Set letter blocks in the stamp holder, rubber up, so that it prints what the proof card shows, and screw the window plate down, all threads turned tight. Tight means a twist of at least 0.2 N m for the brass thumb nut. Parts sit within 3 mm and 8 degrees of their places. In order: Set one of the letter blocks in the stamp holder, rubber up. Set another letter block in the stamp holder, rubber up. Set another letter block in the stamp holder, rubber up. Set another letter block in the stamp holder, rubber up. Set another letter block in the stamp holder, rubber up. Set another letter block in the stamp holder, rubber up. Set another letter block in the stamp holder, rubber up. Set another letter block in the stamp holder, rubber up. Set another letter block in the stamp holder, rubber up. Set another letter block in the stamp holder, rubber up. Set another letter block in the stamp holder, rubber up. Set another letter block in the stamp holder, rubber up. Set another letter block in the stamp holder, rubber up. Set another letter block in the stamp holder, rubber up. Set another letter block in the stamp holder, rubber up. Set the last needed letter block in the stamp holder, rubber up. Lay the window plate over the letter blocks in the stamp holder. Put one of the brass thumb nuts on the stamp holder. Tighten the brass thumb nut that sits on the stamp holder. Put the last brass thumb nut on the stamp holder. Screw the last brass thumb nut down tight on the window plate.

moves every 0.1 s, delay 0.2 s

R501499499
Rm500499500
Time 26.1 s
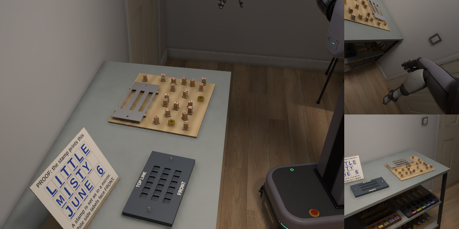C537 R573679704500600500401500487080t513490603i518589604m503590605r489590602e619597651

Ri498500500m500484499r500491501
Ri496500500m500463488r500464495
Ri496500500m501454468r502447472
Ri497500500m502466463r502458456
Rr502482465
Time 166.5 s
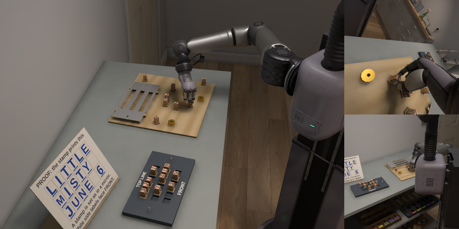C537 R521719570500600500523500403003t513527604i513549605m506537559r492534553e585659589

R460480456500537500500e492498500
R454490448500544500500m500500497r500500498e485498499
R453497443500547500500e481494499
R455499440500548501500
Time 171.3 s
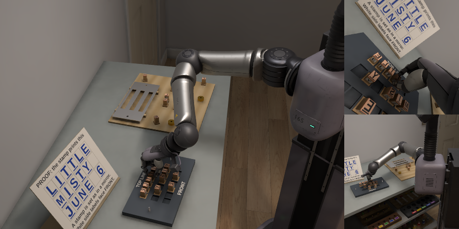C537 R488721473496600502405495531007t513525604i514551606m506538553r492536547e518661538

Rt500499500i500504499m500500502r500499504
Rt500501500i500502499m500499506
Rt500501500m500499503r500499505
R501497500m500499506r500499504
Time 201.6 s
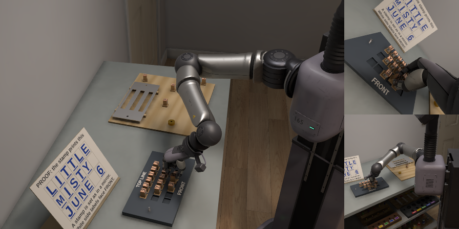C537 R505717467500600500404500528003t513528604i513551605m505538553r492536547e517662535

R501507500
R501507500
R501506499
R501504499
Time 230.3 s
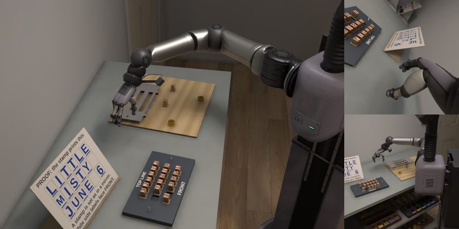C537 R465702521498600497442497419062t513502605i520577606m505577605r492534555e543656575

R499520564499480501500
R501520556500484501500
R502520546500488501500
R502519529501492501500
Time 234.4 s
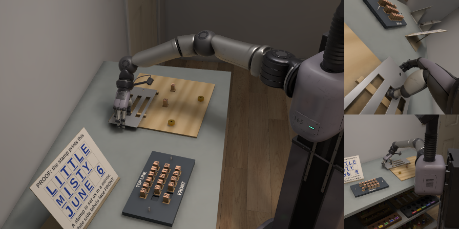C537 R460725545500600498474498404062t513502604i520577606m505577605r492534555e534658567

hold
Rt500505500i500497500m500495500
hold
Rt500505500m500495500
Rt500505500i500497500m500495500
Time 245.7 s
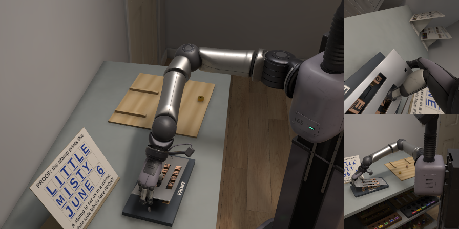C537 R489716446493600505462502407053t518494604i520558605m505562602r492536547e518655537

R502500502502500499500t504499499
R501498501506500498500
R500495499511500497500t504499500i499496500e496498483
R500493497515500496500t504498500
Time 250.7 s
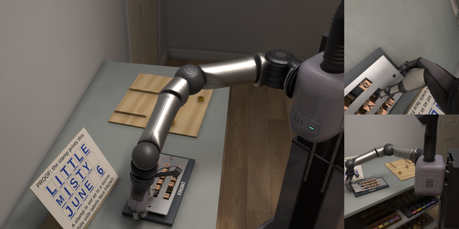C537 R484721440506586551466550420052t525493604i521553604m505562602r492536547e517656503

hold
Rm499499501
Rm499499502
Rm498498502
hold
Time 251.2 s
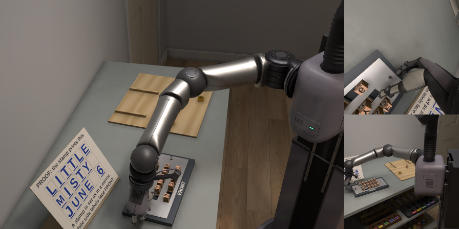C537 R484721439506586551466550420052t525492604i521553604m505562603r492536547e518656502

Rm499499501
R501497500t487505500i499511501m502503500r500498509
R501486500t487513500m502503500
R501475505499498500500t490512500
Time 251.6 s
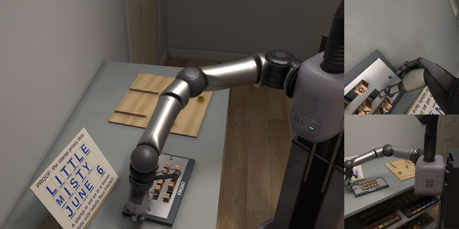C537 R484721439506586551466550420051t525492604i521553604m503560605r492536547e518656502

R500471524497491500500t497511500
R500476547495483500500t499512500e492492561
R500485566493477500500t500504500i500498500m500499500
R500493574492474500500t500502500i500500501m500501501
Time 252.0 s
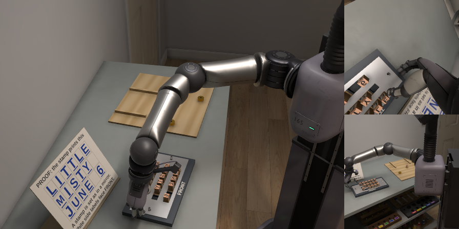C537 R484714443503587549471548417043t513507605i520563605m505563605r492534555e516652512

R504497576492474499500t500502499i500500501m500499500
R508499576493475498500t500509499i500497499m500497499r500500499
R512499576493477497500t500503500i500499500m500499500r500499500
R514499576493479496500i500501500m500502501r500500501
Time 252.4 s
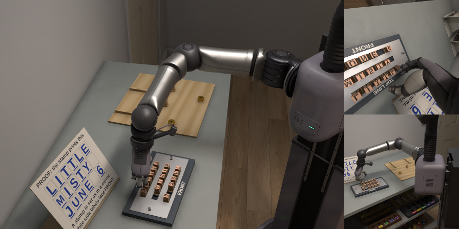C537 R483711469489591539499539408037t513513604i520563606m505563605r492534556e519652542

R516499575493481496500r500500501
R519499574494482496500
R522500573494484495500i500501500
R525499572494486495500
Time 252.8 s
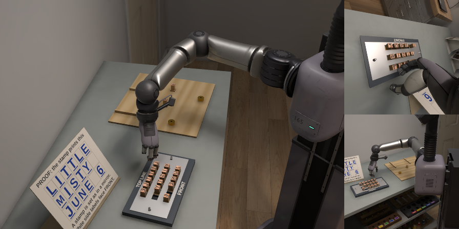C537 R487711493484595528522531408035t513515604i520563606m505563606r492534556e529654561

R527499571494487495500e549507538
R529499570495489495500e549503532
R532500569495490494500e550503527
R534500569495491494500
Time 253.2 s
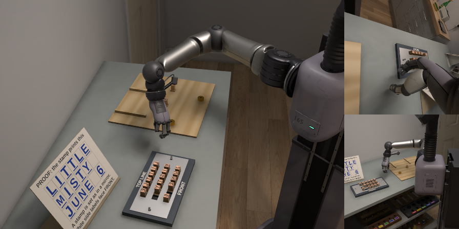C537 R495711518485597517540522411036t513515604i520564606m505564606r492534556e546657577

R535499568495493494500
R536499567496494494500
R538499565496495494500
R540500563496496494500
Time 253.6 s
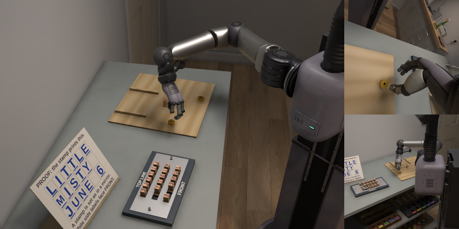C537 R509711546490599508552512416036t513515604i520564606m505564606r492534556e569659588

R542500561496497494500
R541501559496498494500
R535504550498498495500
R527509538
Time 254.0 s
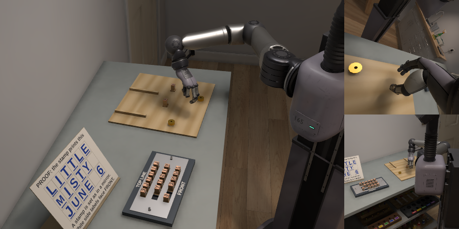C537 R522711566495600502557505418036t513515604i520564606m505564606r492534556e580659589

R516513522500499498500
R507515510
R502511502
R500506499
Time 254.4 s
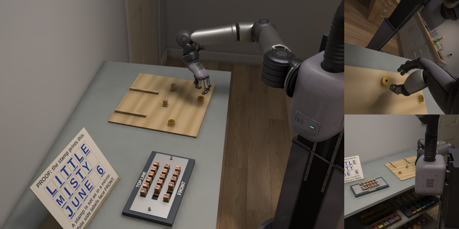C537 R532714581499600500558500419036t513515604i520564606m505564606r492534556e588658590

hold
hold
hold
hold
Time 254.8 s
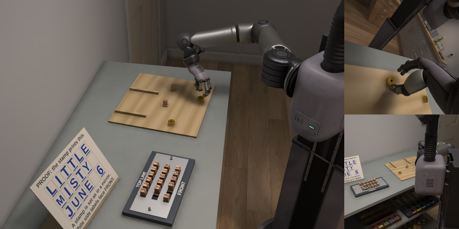C537 R533717582500600500558500419036t513515604i520564606m505564606r492534556e588659590

hold
R499500498
R498500498
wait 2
R500499498
hold
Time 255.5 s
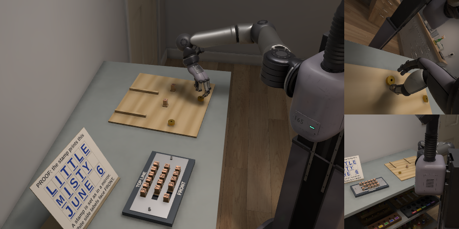C537 R532718582500600500558500419036t513515604i520564606m505564606r492534556e587659590

R500500498
R500504499
R500510499e497497500
R500515499e495494500
R500517498e494496500
R500515498e496499500
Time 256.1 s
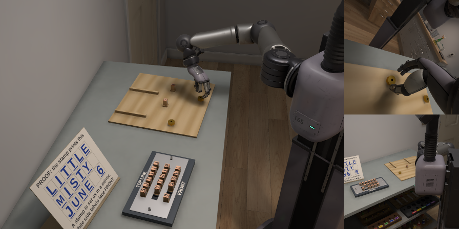C537 R532720582500600500558500419036t513515604i520564606m505564606r492534556e586658590

R500510499e498501500
hold
hold
hold
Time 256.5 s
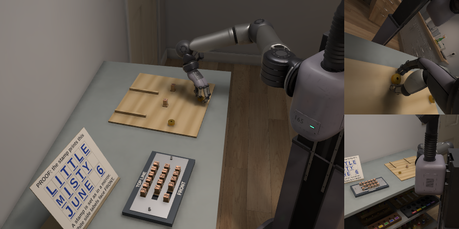C537 R533725582500600500558500419036t513515604i520564606m505564606r492534556e585658590

Rt500505500i500495500m500495500
Ri500494500m500494500
Rt500505500i500494500m500494500
Rt500504500i500494500m500494500
Rt500504500i500494500m500494500
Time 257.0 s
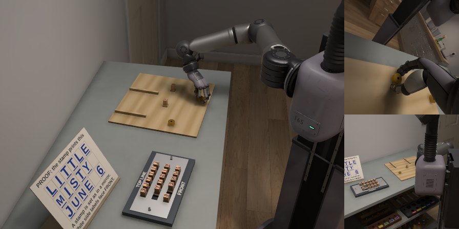C537 R532725582500600500558500419029t513518605i520560606m505560606r492534556e585658590

Rt500504500i500494500m500494500
Rt500503499i500498499m500498499r500500499
Rt501510498i499497499m500497498r500500498
Rt501515496i499495498m500495497r500500497
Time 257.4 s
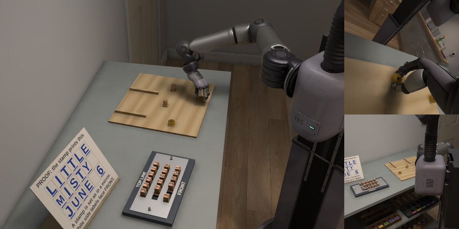C537 R533725582500600500558500419021t513520605i520554606m505554606r492534556e585658590

Rt501515496i499494498m500493497
R500498498t501515496i499492498m499492497r500500498
R500487499r500500498
R500475497500498500500r500500498
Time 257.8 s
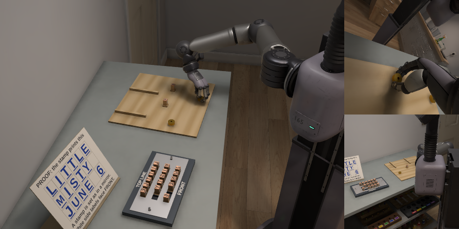C537 R532725582500600500558500419019t513522604i520554605m506554606r492534553e585658590

R496465485500491500500m500492497r500500498
R491463469500480500500e484478499
R484473451500468500500r500500498
R480487438500459499500
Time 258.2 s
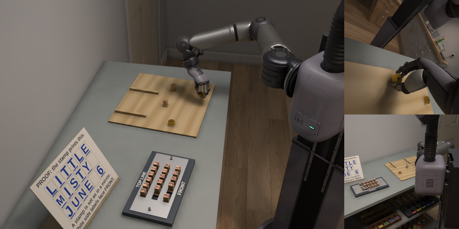C537 R532716579500600500563500423019t513522604i520554606m505554605r492534551e584653590

R477497432500454500500
R477499430500453500500t501515496r500501498
R478499429500452500500
R478499429500452500500
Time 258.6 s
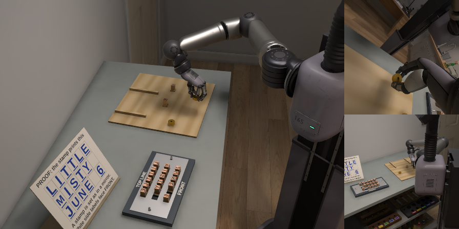C537 R524712558500600500593500463019t513522604i520553606m505554605r492534549e566652587

R478499429500452500500
R478499429500453500500r500501499
R478499429499453500500
R478499429499453501500
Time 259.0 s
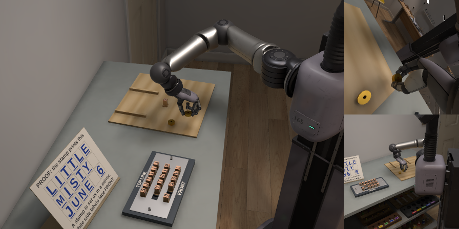C537 R517711536500600500599500515019t512522604i520553606m505554605r492535547e547654578

R478499431499453501500e452500435
R480500434500455501500
R483503444500462500500
R487508456500471500500
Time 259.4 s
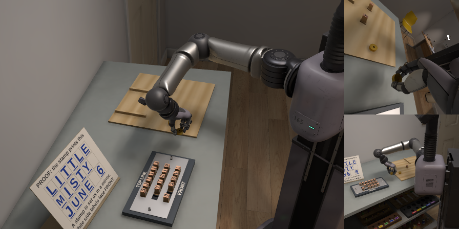C537 R508712508500600500569500573019t512522604i520553606m505554605r492536547e523656551

R492513474500482501500
R497515488
R500511497
hold
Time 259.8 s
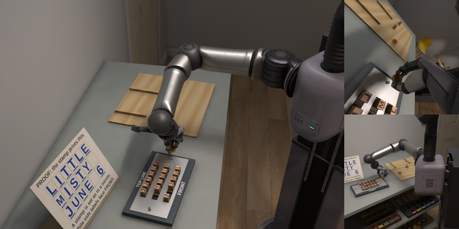C537 R503714494501600500542499591019t512522604i520553606m505554605r492536547e518656539

R502501500
hold
hold
hold
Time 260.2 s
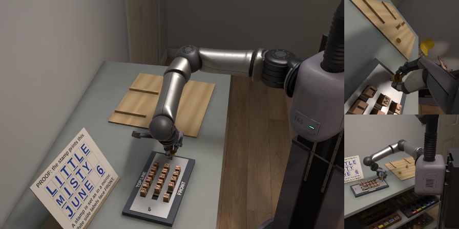C537 R503717493500600500540500592019t512522604i520553606m505554605r492536547e518657538

hold
hold
R502499500
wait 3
R500500500
R500502500
R500504500e499496498
R501506500e499496497
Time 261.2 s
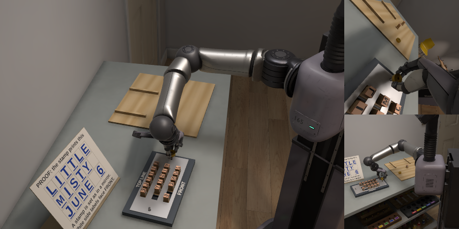C537 R503717493500600500540500592019t512522604i520553606m505554605r492536547e518657538

R501506500e499494498
R501507500
hold
R501503499
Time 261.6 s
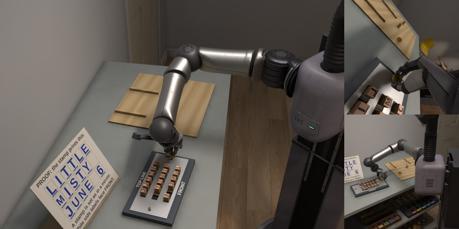C537 R503720493500600500540500592019t512522604i520553606m505554605r492536547e518656537

Re499497499
hold
hold
hold
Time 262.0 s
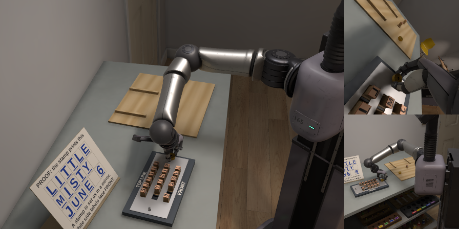C537 R503721493500600500540500592019t512522604i520553606m505554606r492536547e517655537

hold
R500499499500503500500
R500499499500508500500
R500499499500518500500
R500499498500528500500
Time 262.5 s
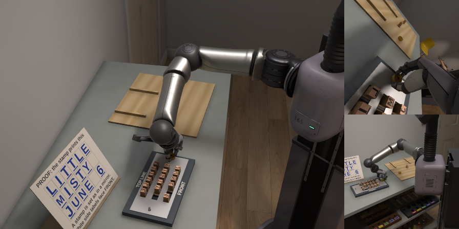C537 R503721493500600500542500591019t512522604i520554606m505554606r492536547e517655537

R500499498500544500500t504514496i499492497m500493497r500501500
R499499498500557500500
R499499499499565500500
R499499500499568500500
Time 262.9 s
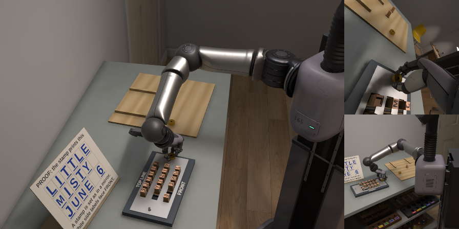C537 R503721493500600500574500567018t512523604i521554606m505555606r492536546e518655538

R499499501500569500500i498490497m500491497
R499499501500569500500
R499499501500569500500
R500499502500569500500
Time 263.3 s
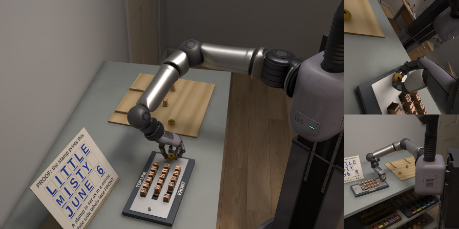C537 R503721493500600500600500501018t512523604i521554605m505555606r492537547e521655546

R500499502500569500500
R501500502500569500500
R501500502499567500500
R502499502499565500500
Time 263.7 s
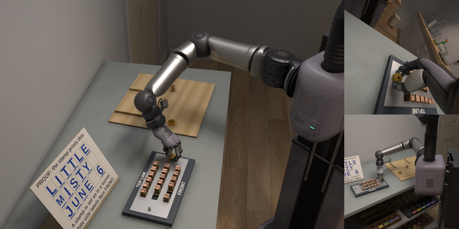C537 R503721493500600501559501419018t512524604i521554606m505555606r492537547e534656567

R502499502499559500500
R502499501499554500500
R503500501500549501500
R504500501500548501500
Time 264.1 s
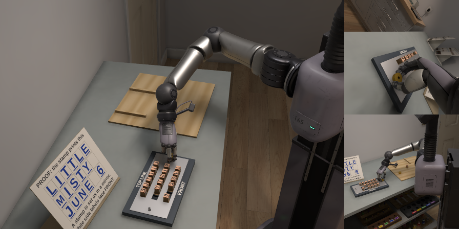C537 R503721494501600501486501401018t512524604i521555606m505555606r492537547e545658577

R504500501500549500500e506506503
R503499500500551500500e498512498
R503499500500557500500
R503499499500563501500t504512497i497489497m500490496
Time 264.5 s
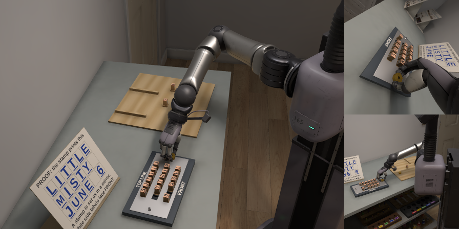C537 R504721494501600500432501426018t512524604i521555606m505556606r492537547e547660578

R503499499500568501500
R503499498500569501500
R503499498501569501500
R502499498502569501500
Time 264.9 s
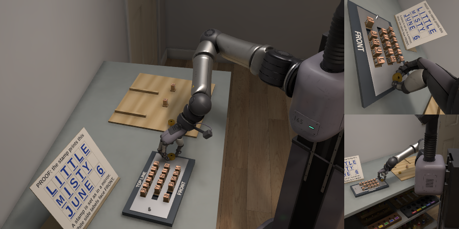C537 R504721493502600500401502484019t513524604i520555606m506555606r492537547e537658570

R501499499502569501500
R500499499501563501500
R500499499501543501500
R501499499501521500500
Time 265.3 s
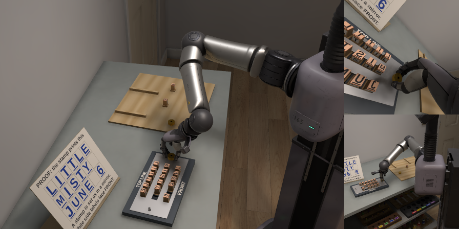C537 R503721493501600499423501564019t513523604i520554606m506555606r492537547e522650549

hold
R501499499
hold
Rt502510497i499494498m499494498
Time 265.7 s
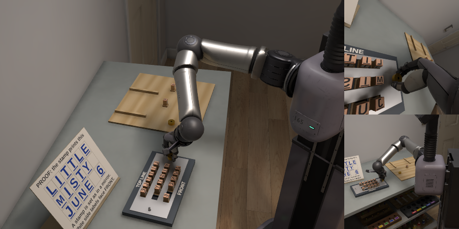C537 R503721493500600500452500588019t513522605i519554606m506554605r492537547e519650541

R501499499500499500500t501503500i500498500m500498500
R501499499500497500500t500499500i500501500m500501500
R501499499500494500500t500498500i500502500m501502500
R501499498500487500500t500497500i500503500m500503500
R502500498500469500500t500496500i500505500m500505500
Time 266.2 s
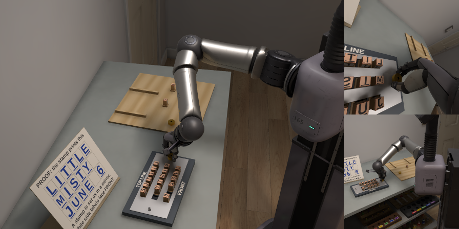C537 R503721493500600500449500586023t513521605i520556606m506556606r492537547e519650542

R503500498500451500500i500506499m500506499r500499504
R503499499500440500500i500504499m500503499
R503499500500436500500r500499504
R503499501500435500500r500499504
